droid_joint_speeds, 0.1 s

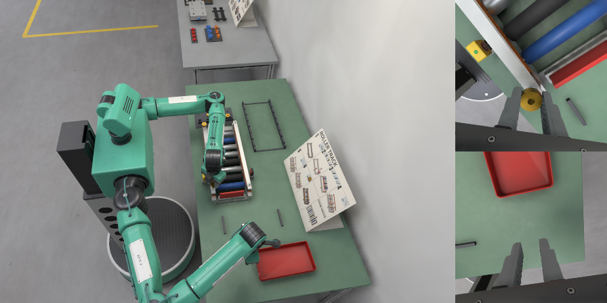R joints 95 80 -83 109 -85 100 -149, 489 -479 192, 0 0 -100, -2 -100 0, 22. L joints 88 5 -85 108 89 -95 146, 412 -102 133, 0 0 -100, 69 -73 0, 25. Torso joints 603. Base. Camera 312 -827 1350, 13 59 -80, 98 -18 3

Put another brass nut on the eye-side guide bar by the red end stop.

[0.00, 0.00, 0.00, 0.00, 0.00, 0.00, 0.00, 0.80, -0.05, -0.01, -0.05, 0.00, -0.06, 0.04, 0.01, 1.00, 0.000, 0.000, 0.000, 0.00]
